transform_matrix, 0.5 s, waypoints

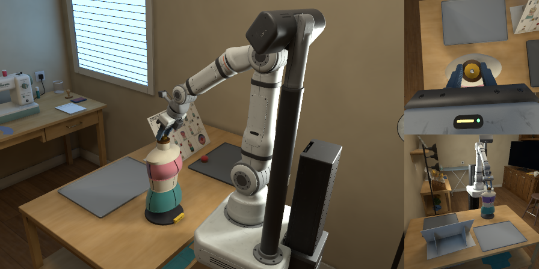R 467 -53 381, 48 -4 -88, -8 -100 0, 37. Base. Camera -305 964 977, 46 -78 -42, -86 -52 4
matrix: 0.874 -0.083 0.479 0.467 -0.072 -0.997 -0.042 -0.053 0.481 0.002 -0.877 0.381; gripper: 0.037
base: 0.000 0.000 0.000

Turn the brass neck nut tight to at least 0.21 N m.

matrix: 0.771 0.480 0.418 0.467 0.424 -0.877 0.226 -0.052 0.475 0.003 -0.880 0.381
